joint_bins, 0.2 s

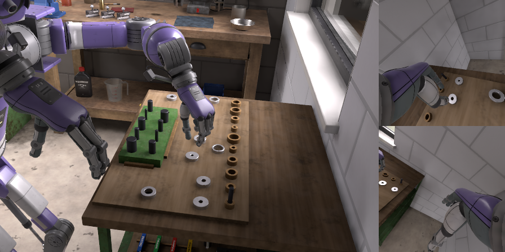R joints 29 116 21 112 104 -66 32, 457 -337 325, 0 0 -100, 100 0 0, 96, tips 15 -12 123, 21 106 124, 4 106 125, -13 107 122. L joints 117 33 -82 94 73 -64 29, 590 34 155, -1 -1 -100, -83 56 0, 12, tips 15 -28 124, 15 -67 126, 6 -44 74, -10 -40 66. Torso joints 413. Base. Camera 742 -783 690, -17 84 -51, 97 22 4

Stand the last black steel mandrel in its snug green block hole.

128 128 128 128 128 128 128 255 128 128 128 128 128 128 128 128 128 128 128 128 124 98 127 83 123 132 123 32 128 128 128 128 128 128 128 128 128 128 128 128 128 128 128 128
